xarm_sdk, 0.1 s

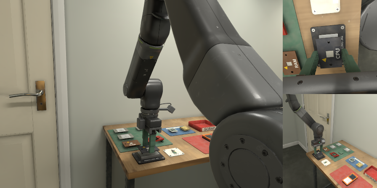R 534 62 866, 0 0 -100, -97 -24 0, 49. Camera -103 189 1177, 98 -14 -17, -14 -99 3
arm.set_servo_cartesian([534.3, 62.3, 865.7, 179.8, -0.1, -76.3])
arm.set_gripper_position(379)

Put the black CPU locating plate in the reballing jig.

arm.set_servo_cartesian([534.7, 62.5, 860.6, 179.9, 0.0, -76.3])
arm.set_gripper_position(314)
